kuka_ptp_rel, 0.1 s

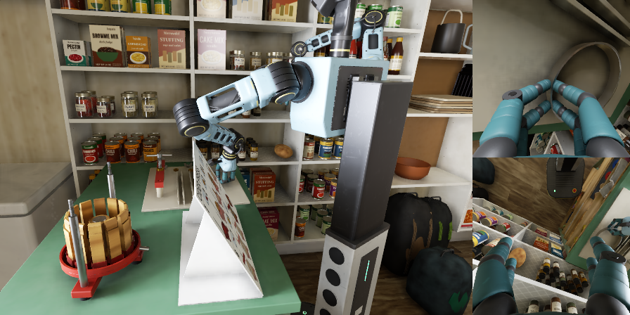R joints -20 146 35 122 -42 67 140, 376 -167 358, 0 0 -100, 0 100 0, 112, tips 19 -66 131, 19 66 131, -19 66 131, -19 -66 131. L joints 55 54 -96 114 -146 60 70, 430 182 26, 36 -4 -93, 92 -12 37, 0, tips 18 5 131, 19 -7 130, -19 -7 130, -19 6 131. Torso joints 875. Base. Camera -519 825 507, 76 -57 -31, -59 -81 3

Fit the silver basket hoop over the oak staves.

L: PTP_REL {A1 0.37, A2 0.36, A3 0.25, A4 0.72, A5 0.48, A6 0.52, A7 -0.18}
L: SET_middle({middle_x 0.0, middle_y -0.5, middle_z 1.0})
